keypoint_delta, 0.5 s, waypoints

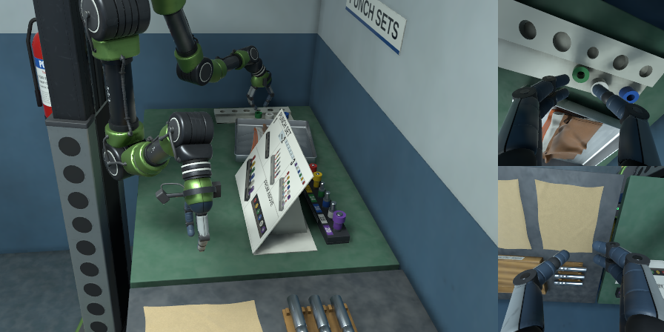R -78 699 843, 0 100 0, -29 0 96, 34, tips 0 -26 146, 12 25 147, -12 25 147. L 87 910 1999, 0 100 -1, 93 0 38, 34, tips 0 26 145, 12 -25 147, -12 -25 147. Base. Camera 1798, 2 52 85, 100 -4 0

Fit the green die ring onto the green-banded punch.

R500500500501500495499500504t500500500i500500500m500500500 L498540505504500505496501500t500500500i500499499m500500500 B500500500
